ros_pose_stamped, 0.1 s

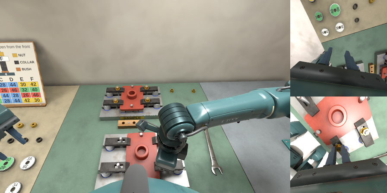R 287 -77 957, 0 0 -100, 93 -37 0, 16. L 319 355 1032, 0 0 -100, 86 -52 1, 41. Base. Camera 112 -4 1406, 72 -4 -69, -5 -100 0
right_pose: {position: {x: 0.2871, y: -0.0771, z: 0.9572}, orientation: {x: 0.826, y: 0.563, z: 0.000, w: 0.001}}
right_gripper: {position: 0.0160}
left_pose: {position: {x: 0.3188, y: 0.3555, z: 1.0322}, orientation: {x: 0.870, y: 0.492, z: 0.001, w: 0.002}}
left_gripper: {position: 0.0406}
base: {forward: 0.0000, left: 0.0000, turn_left: 0.000}

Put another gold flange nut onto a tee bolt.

right_pose: {position: {x: 0.2871, y: -0.0771, z: 0.9532}, orientation: {x: 0.826, y: 0.563, z: 0.001, w: 0.002}}
right_gripper: {position: 0.0071}
left_pose: {position: {x: 0.3186, y: 0.3557, z: 1.0322}, orientation: {x: 0.870, y: 0.492, z: 0.001, w: 0.002}}
base: {forward: -0.0001, left: -0.0001, turn_left: 0.000}
